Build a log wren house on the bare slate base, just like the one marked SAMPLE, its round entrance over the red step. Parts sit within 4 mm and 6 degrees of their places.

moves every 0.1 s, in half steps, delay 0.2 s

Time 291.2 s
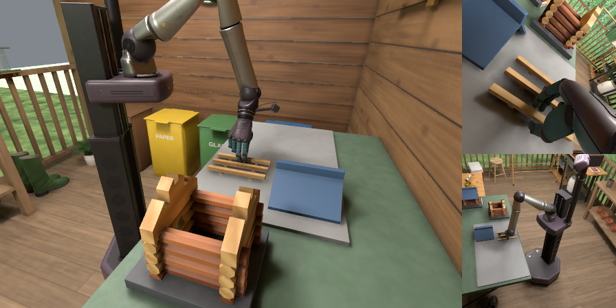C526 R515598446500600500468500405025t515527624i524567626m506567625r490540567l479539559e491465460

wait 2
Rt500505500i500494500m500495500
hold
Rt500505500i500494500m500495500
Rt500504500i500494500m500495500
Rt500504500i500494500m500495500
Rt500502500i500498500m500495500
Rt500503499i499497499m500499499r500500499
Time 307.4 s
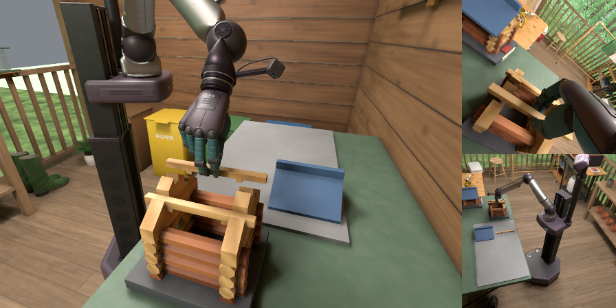C526 R494553348500600500468500405009t515535624i524558625m506559626r490543556l478542551e449451428

R497510503496502504500
R497516503
R497518500
R497514497
R497510497
R497508497
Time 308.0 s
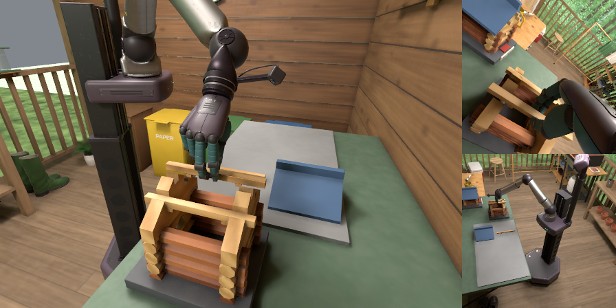C526 R494556348498600498468498405009t515535624i524558625m506559626r490543556l478542551e451452427

R497512500
R499514501
R497516503
R497516503
R497514503t502516495m499491496
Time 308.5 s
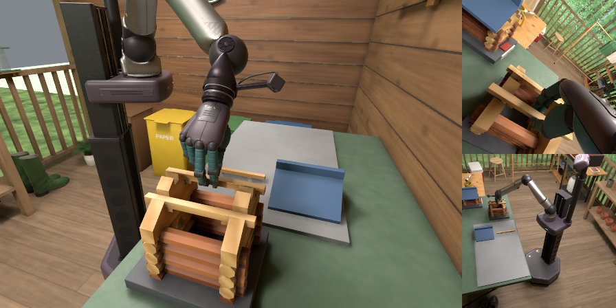C526 R493559347498600498468498405009t515535624i524558625m506559626r490543556l478542551e452454426

R497510503
R497504503
hold
hold
Rt501509498i499496499m500495498
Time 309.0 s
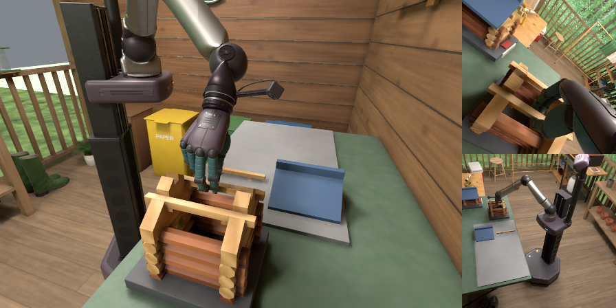C526 R493562348498600498468498405010t515534625i524559626m506559626r490543556l478542551e453455425

Rt500499500i500499500m500499500
Rt500498500i500502500m500502500
Rt500496500i500504500m500504500
Rt500494500i500508500m500508500r500499502l500499501
Rt500494500i500507500m500507500r500496503l500500503
Rt500497500i500504500r500499505l500499503
Rm500501500r500499503l501498506
Rr500501505
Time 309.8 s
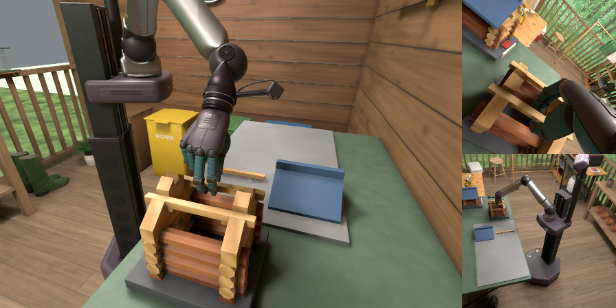C526 R493562348498600498468498405025t515527625i524566626m506567626r490541558l478541553e453455425

Rl500500503
R499486501r500501503l500500502
R499468504r500500502
R501452523
R508448558e497454543
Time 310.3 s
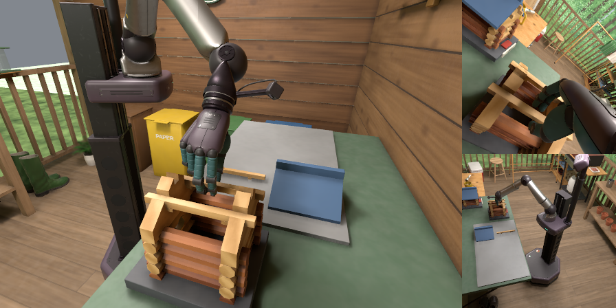C526 R493561348498600498468498405025t515527625i524567626m506567626r490542564l478540559e452454426

R515466591r500499501
R518496615
R520526625
R520544625503500500500
R520554622
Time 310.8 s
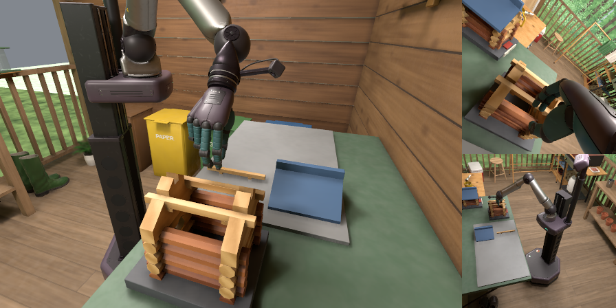C526 R497556366498600498468497405025t515527625i524567626m506567626r490540566l478539559e454445436

R519558621501500499500
R519562621501500499500
R519566618
R518568615
R517572614501500499500
